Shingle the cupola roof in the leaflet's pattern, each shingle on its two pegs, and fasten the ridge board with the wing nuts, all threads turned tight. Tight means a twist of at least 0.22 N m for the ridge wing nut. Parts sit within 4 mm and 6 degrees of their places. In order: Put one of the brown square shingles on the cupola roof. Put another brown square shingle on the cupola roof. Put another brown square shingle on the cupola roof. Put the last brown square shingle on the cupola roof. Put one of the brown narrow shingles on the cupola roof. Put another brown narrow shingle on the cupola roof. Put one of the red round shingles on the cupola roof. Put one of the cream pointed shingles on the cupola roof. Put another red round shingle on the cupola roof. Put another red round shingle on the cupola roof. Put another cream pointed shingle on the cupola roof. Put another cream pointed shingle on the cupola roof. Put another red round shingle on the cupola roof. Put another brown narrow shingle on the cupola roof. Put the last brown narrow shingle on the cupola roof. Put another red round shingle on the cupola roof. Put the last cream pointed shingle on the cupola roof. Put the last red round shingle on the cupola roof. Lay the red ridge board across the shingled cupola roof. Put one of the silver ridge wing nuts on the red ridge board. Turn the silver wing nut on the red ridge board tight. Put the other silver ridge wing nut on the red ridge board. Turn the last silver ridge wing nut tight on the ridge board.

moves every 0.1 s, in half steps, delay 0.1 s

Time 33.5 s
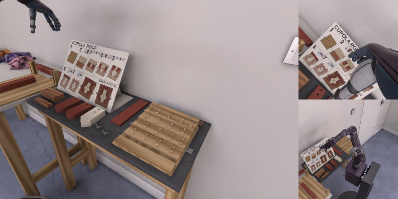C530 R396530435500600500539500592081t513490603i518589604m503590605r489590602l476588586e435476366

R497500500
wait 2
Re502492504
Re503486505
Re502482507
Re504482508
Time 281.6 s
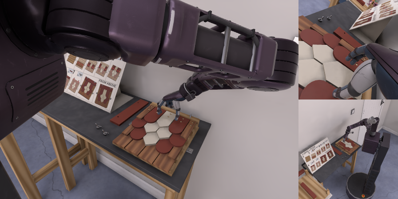C530 R524597390495600493417500555063t512501604i520577605m505576605r492534555l482532550e555523325

R413500571507500497500
R413500568506500495500
R412498569506500495500
R413504571506500498500e454512576
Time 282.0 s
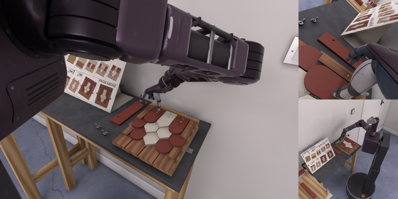C530 R507598405498600496417500555063t512501604i520577605m505576605r492534555l482532550e549526339

R416514568506500498500
R429528558
R449544539
R472544520502500499500
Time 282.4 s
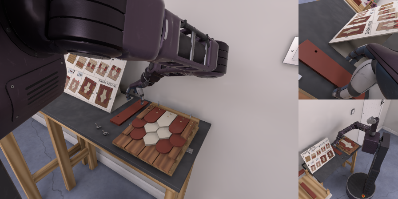C530 R490601419499600499417500555063t512501604i520577605m505576605r492534555l482532550e538530355

R488534504
R497520500
hold
hold
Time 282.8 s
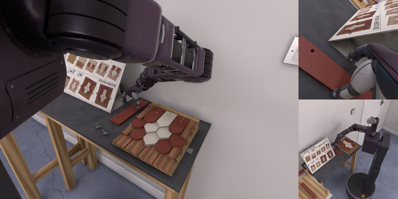C530 R487608422500600500417500555063t512501604i520577605m505576605r492534555l482532550e533535358

hold
R499514498
R499528498
R497530500
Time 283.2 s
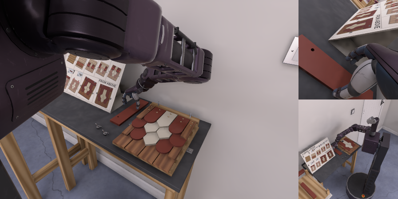C530 R487609422500600500417500555063t512501604i520577605m505576605r492534555l482532550e533536358

R497522500
R499516498
R499510498
R497506500
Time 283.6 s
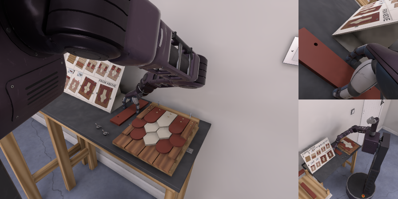C530 R487615422500600500417500555063t512501604i520577605m505576605r492534555l482532550e530540358

R497504500
hold
R499500498
hold
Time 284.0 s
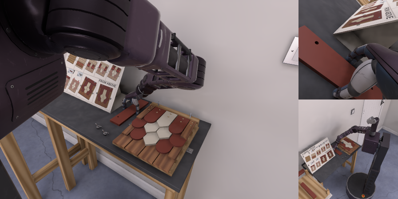C530 R487616422500600500417500555063t512501604i520577605m505576605r492534555l482532550e530540358

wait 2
Rt500506500i499495500m500495500
hold
Rm500495500
Rt500505500i500495500m500495500
Rt500499500m500500501
Rt500502500i501500500m500499500
